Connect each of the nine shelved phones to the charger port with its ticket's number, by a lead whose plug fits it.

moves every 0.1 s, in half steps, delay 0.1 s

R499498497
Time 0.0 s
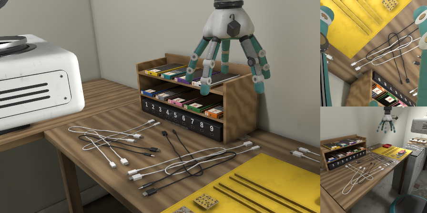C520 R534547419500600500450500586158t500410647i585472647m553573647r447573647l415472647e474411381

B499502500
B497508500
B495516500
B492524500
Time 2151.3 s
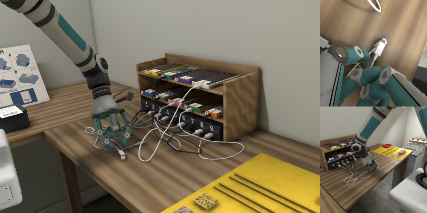C520 R458606470524585453404513474023t500476646i479507590m512516646r515500615l510491616e401481441

R506514490494506499500
R508518486492506498500
R505516487492506498500
R502508492
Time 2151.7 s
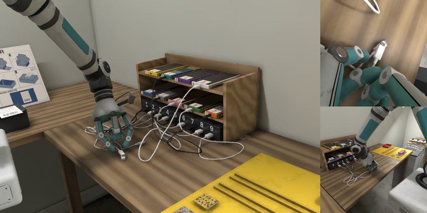C520 R459609467523582448403512477023t500476646i479507590m512516646r515500615l510491616e404483445

hold
R499498497
hold
Rt500502499r499495496l502504496
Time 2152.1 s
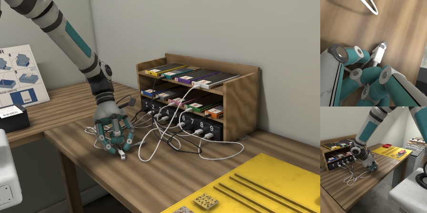C520 R459610467523582447403512478023t500476646i479507590m512516646r515500615l510491616e404484445

R502500497505504503500
R503502495509506505500
R500502496507504504500t500501499r499496496l502504496
R499500497
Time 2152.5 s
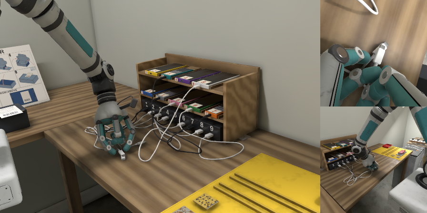C520 R460611467519584449402511481022t500478645i479507591m512516646r515501615l510491616e405483444

Rt500501499
Rt500501499
Rt500502502m499498500
Rt500502502
hold
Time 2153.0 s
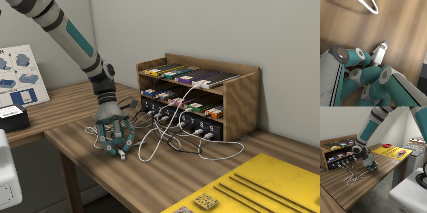C520 R460611467519584450402511481020t500480645i479507591m511516646r515501615l510491617e405483444

Rt500502501m498498500
Rt500502501
Rt500502501m498498500
Rt500503501m499498500
Rt500504500m499498500
